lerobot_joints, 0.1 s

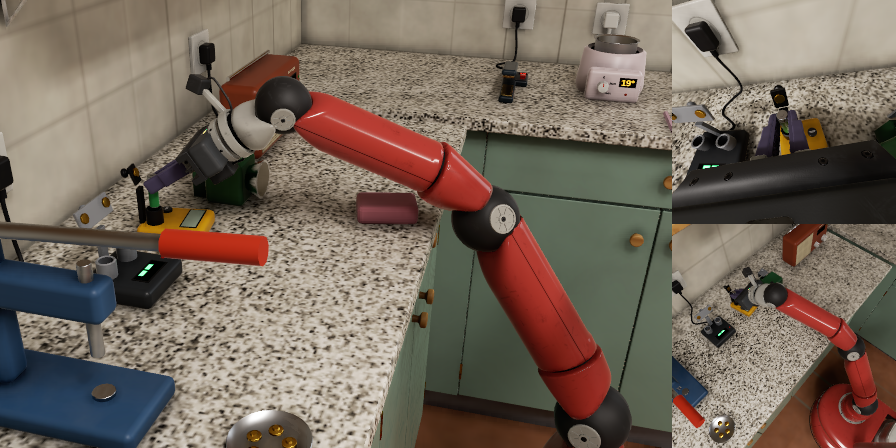R joints 15 29 55 44 -41 60 16, 729 111 990, 83 13 -55, 15 -99 0, 13. Torso joints 178. Camera 239 988 1415, 22 -87 -45, -97 -25 2
{"j1.pos": 15.2, "j2.pos": 29.2, "j3.pos": 54.9, "j4.pos": 44.0, "j5.pos": -40.9, "j6.pos": 60.5, "j7.pos": 15.5, "grip.pos": 12, "t1.pos": 178.0}

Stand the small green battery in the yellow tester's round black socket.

{"j1.pos": 16.5, "j2.pos": 28.6, "j3.pos": 55.0, "j4.pos": 46.5, "j5.pos": -40.4, "j6.pos": 58.9, "j7.pos": 16.2, "grip.pos": 0, "t1.pos": 178.0}
